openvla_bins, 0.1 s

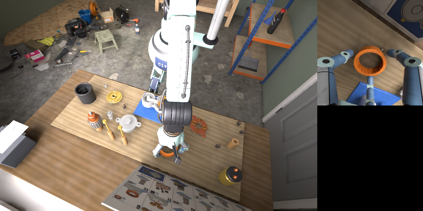R 39 163 622, -4 58 82, -94 -31 17, 90, tips 0 -53 147, 46 26 147, -46 27 146. Base. Camera 1438, 4 -57 -82

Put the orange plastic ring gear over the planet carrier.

128 128 128 128 128 128 143 128 128 128 128 128 128 128 128 128 128 128 128
